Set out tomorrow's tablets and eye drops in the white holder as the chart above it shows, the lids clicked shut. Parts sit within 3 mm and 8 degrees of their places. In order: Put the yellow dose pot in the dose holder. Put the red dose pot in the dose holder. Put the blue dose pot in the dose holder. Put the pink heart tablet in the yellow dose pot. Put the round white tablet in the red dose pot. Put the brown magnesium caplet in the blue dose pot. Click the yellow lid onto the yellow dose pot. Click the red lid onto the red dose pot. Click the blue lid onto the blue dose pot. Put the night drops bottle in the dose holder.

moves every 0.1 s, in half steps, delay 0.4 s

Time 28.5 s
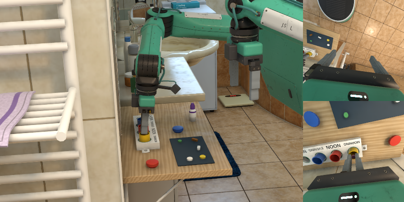C519 R486652615488599499506500400023e505581707 L551597541500600500521500402110e620570485

R523476479
R545480461e503482460
R562494444
R570506436
R570510434500500500509
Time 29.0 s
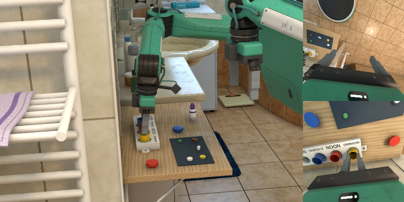C519 R487650614488599499506500400021e505580705 L551597541500600500521500402110e620570485

R570512434
R570512434
R566512440
R559514448
R544514463
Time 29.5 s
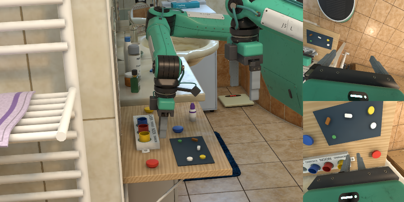C519 R504650598488599500506501400030e506579688 L551597541500600500522500402110e620570485

R527514478
R513510491
R504506498
R502502502
hold
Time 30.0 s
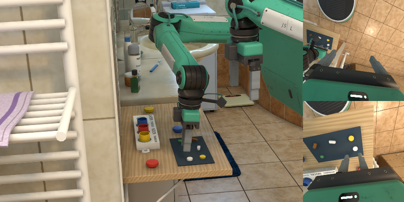C519 R519654584488599500506501400030e509582674 L551597541500600500521500402110e620570485

hold
hold
hold
R502514504
R504528504
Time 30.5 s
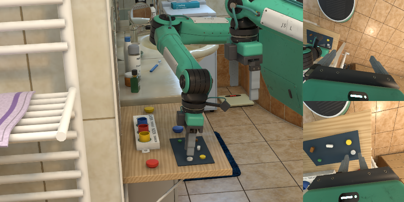C519 R520656583488599500506500400030e509582674 L551597541500600500521500402110e620570485

R504528502
R502518502498500500497
R502510502498500502496
R502504504
R502500502500500500497
hold
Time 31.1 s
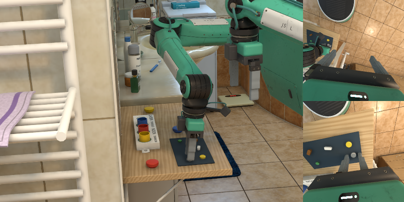C519 R520661583488599500506500400030e509585673 L551597541500600500522500402110e620570485

R502498502500500500497
hold
R502498502500500500497
hold
hold
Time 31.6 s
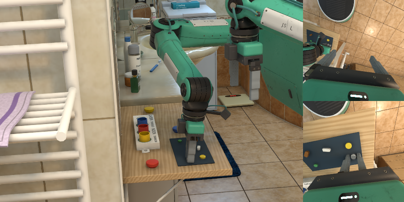C519 R520662583488599499506500400020e509586673 L551597541500600500521500402110e620570485

R500494504
R495476510
R487458521
R471456544
R456462567
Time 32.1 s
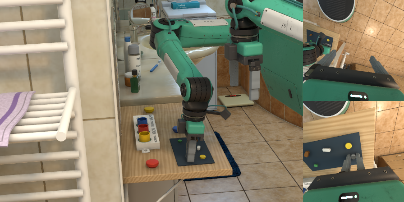C519 R520662584488599499506500400018e509586673 L551597541500600500521500402110e620570485

R445474583
R440482586
R440486586e493490586
R440484586e497490584
R440484586e501492582
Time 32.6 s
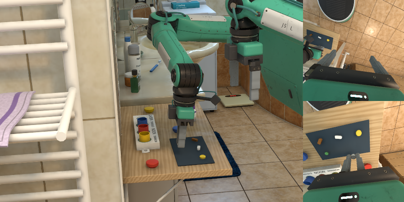C519 R510653596488599499506500400018e506580688 L551597541500600500521500402110e620570485

R440486586
R445490583
R449494575
R462504556
R478512535
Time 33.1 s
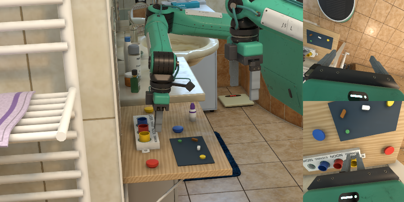C519 R494649619488599499506500400018e505578712 L551598541500600500522500402110e620570485

R491512515
R498506506
hold
hold
hold
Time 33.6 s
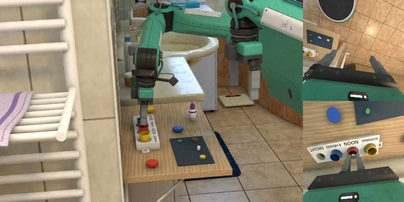C519 R485650631488599499506500400018e507580723 L551597541500600500522500402110e620570485

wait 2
R502502502
R504504502500500500507
hold
R504498500
R516486497500496500500
R533474492500492500500
